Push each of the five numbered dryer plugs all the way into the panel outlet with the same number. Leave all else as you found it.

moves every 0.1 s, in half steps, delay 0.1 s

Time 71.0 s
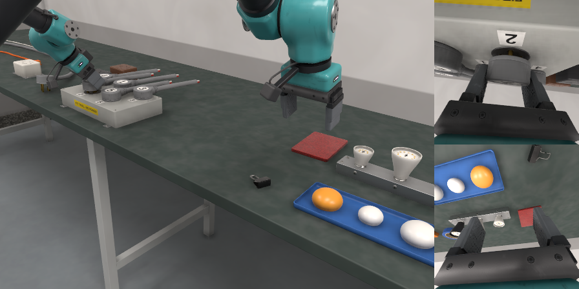C525 R548567421517597520425500566080 L407592549549578539437501578057

L500512500
L500506500499500501510
L500504500
hold
hold
R500500500 L501496499
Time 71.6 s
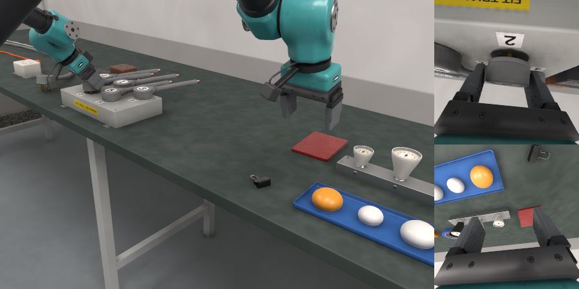C525 R548567421517597519425500566080 L407592549549578539437501578067

L500474497
L497454497
L497460497
L499482499
L500496500
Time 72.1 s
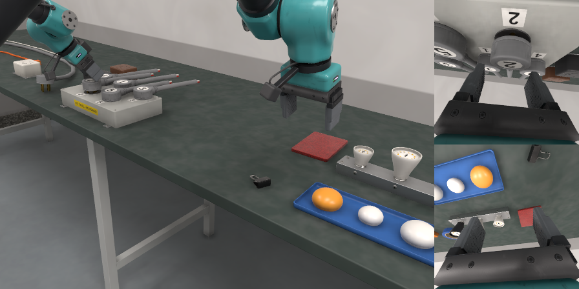C525 R548567421517597519425500566080 L407585549549578539437501578067

L500498500
hold
L500500500500500500463
hold
hold
hold
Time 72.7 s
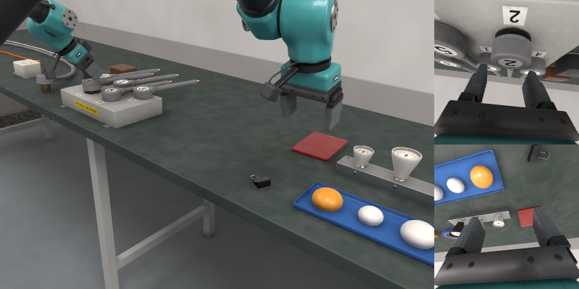C525 R548567421517597519425500566080 L407584549549578539437501578050

hold
hold
L500502500
L500510500
L500518500
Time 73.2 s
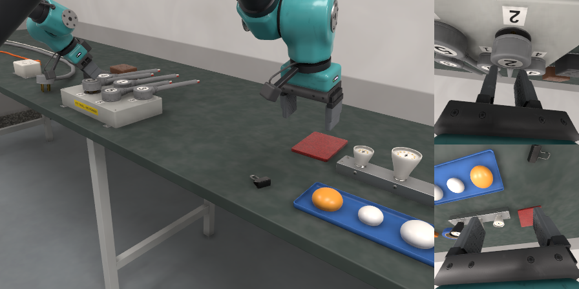C525 R548567421517597519425500566080 L407585549549578539437501578030

L500524500
L499530499
L500540497
R500500500 L503548497
L503552497
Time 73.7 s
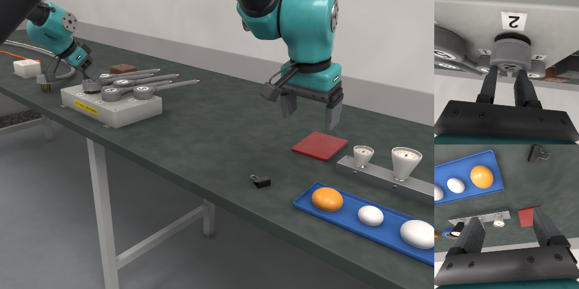C525 R548567421517597520425500566080 L407586549550577540437500578030

L502554496
L502552496
L503548497
L503550497
L503552497
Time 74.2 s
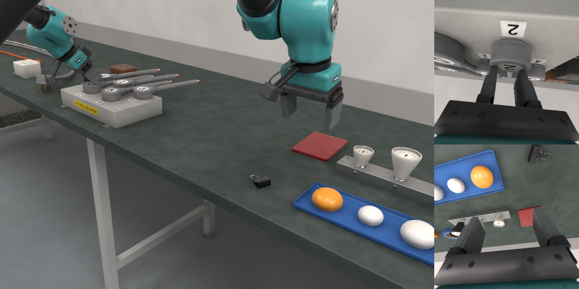C525 R548567421517597520425500566080 L407588548550577540437500578030

L503554497
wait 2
L503524497
L503494497
L503462494
L499432493500500500540
R500500500 L495416483500500500540
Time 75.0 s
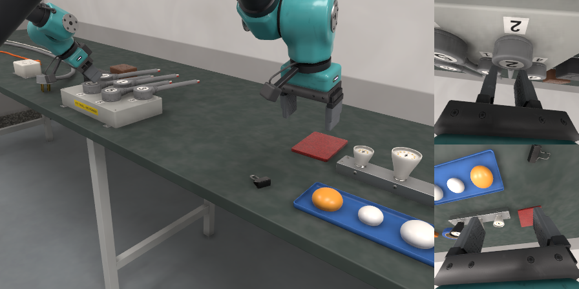C525 R548567421517597519425500566080 L407583548549578539437501578030

L493410466500500500540
L489428442500500500539
L483454426
L486482429
L489500444
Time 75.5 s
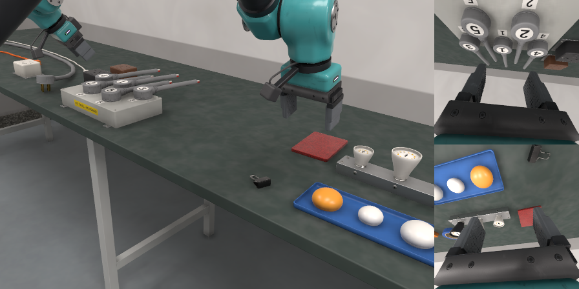C525 R548567421517597520425500566080 L404565534549578539437500578072

L494506470
hold
hold
hold
hold
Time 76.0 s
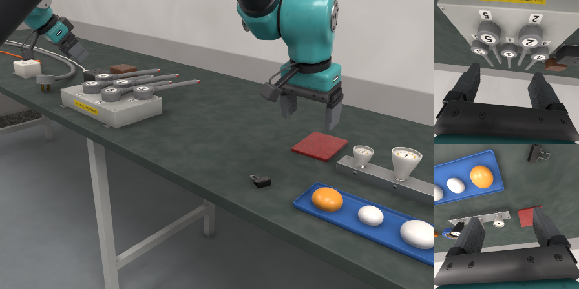C525 R548567421517597519425500566080 L403566529549578539437501578080

L500500500
hold
hold
hold
hold
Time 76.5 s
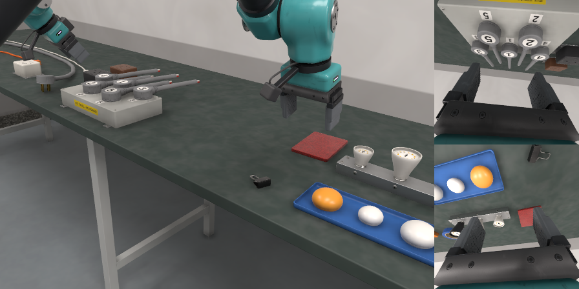C525 R548567421517597519425500566080 L403566529549578539437501578080

done
